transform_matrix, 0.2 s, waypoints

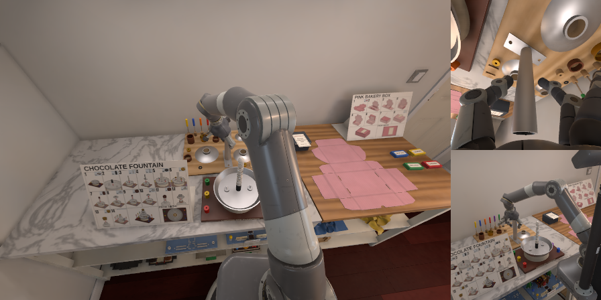R 703 182 153, 22 -27 -94, 77 64 0, 50, tips 0 -38 176, 30 125 157, 0 35 178, -30 125 157. Base. Camera 21 160 782, 70 3 -71, 4 -100 0
matrix: -0.598 0.771 0.221 0.703 0.724 0.637 -0.265 0.182 -0.345 0.002 -0.939 0.153; gripper: 0.050; thumb: 0.000 -0.038 0.176; index: 0.030 0.125 0.157; middle: 0.000 0.035 0.178; ring: -0.030 0.125 0.157
base: 0.000 0.000 0.000

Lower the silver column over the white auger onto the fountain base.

matrix: -0.597 0.771 0.222 0.705 0.724 0.637 -0.265 0.180 -0.346 0.003 -0.938 0.152; thumb: 0.000 -0.037 0.176; index: 0.030 0.126 0.156
